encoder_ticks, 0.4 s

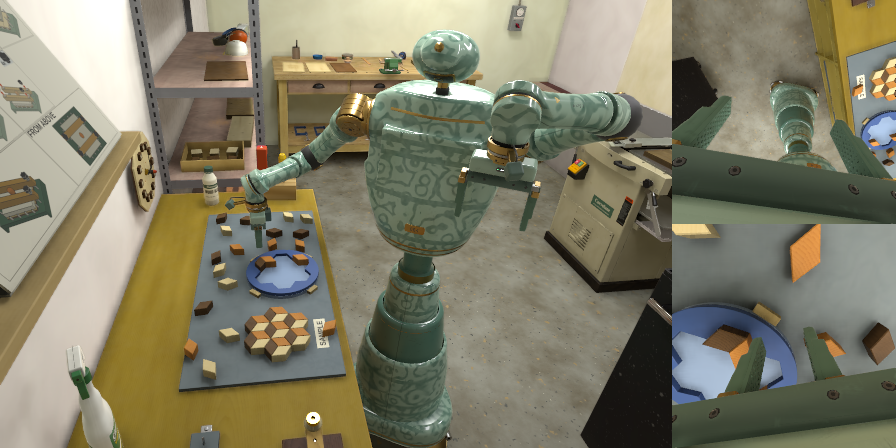R joints -31 36 32 115 85 -117 86, 203 -500 83, 0 0 -100, -82 -57 0, 43. L joints 129 32 -109 80 161 -120 86, 481 200 502, 0 0 -100, 0 -100 0, 110. Torso joints 480. Base. Camera 1299 205 935, -80 -31 -52, -39 92 4
1692,2459,2413,3351,3015,715,3025,43,3518,2410,802,2962,3880,687,3022,110,480,0,0,2048

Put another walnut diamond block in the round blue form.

1642,2453,2563,3217,3027,770,2733,43,3517,2410,802,2962,3879,688,3022,110,481,0,0,2048
